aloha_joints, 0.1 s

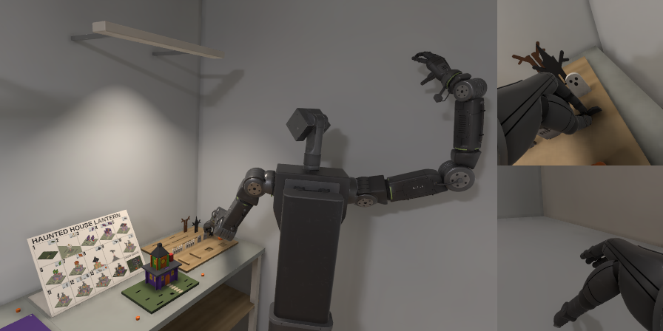R joints 38 109 59 85 128 -60 -17, 130 -361 960, 96 28 -6, -8 45 89, 81, tips 13 -10 103, 18 89 104, 3 90 105, -11 90 102, -24 88 86. L joints 15 25 5 67 -5 -54 69, 547 494 31, 27 -7 -96, -38 -92 -4, 0, tips 13 -31 104, 13 -48 105, 5 -36 62, -8 -34 55, -18 -33 50. Torso joints 855. Base. Camera -1123 108 818, 97 11 -21, 12 -99 6
[0.270, 0.440, 0.088, 1.178, -0.091, -0.934, 1.207, 0.00, 0.013, -0.031, 0.104, 0.013, -0.048, 0.105, 0.005, -0.036, 0.062, -0.008, -0.034, 0.055, -0.018, -0.033, 0.050, 0.664, 1.901, 1.022, 1.485, 2.232, -1.048, -0.288, 1.00, 0.013, -0.010, 0.103, 0.018, 0.089, 0.104, 0.003, 0.090, 0.105, -0.011, 0.090, 0.102, -0.024, 0.088, 0.086, 0.855, 0.000, 0.000, 0.000]

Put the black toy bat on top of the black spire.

[0.269, 0.439, 0.088, 1.177, -0.091, -0.933, 1.208, 0.00, 0.013, -0.035, 0.104, 0.014, -0.044, 0.105, 0.004, -0.036, 0.062, -0.008, -0.034, 0.056, -0.017, -0.033, 0.050, 0.664, 1.901, 1.022, 1.485, 2.232, -1.048, -0.288, 1.00, 0.013, -0.010, 0.103, 0.018, 0.089, 0.104, 0.003, 0.090, 0.105, -0.011, 0.090, 0.102, -0.024, 0.088, 0.086, 0.855, 0.000, 0.000, 0.000]
